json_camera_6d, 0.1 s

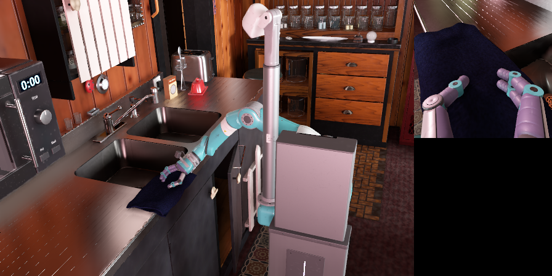R -163 178 1690, -75 64 -18, -57 -48 66, 40, tips 0 -27 122, 10 27 123, -10 27 123. Camera 1839, -7 -89 -45
{"arm": {"position": [-0.163, 0.178, 1.690], "rotation": [-0.339, -0.600, -0.725, -0.573, -0.479, 0.665], "gripper": 0.040, "thumb": [0.000, -0.027, 0.122], "index": [0.010, 0.027, 0.123], "middle": [-0.010, 0.027, 0.123]}}

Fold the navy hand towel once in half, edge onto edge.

{"arm": {"position": [-0.166, 0.169, 1.683], "rotation": [-0.339, -0.599, -0.726, -0.574, -0.480, 0.664], "gripper": 0.040, "thumb": [0.000, -0.028, 0.122], "index": [0.010, 0.027, 0.123], "middle": [-0.010, 0.026, 0.123]}}
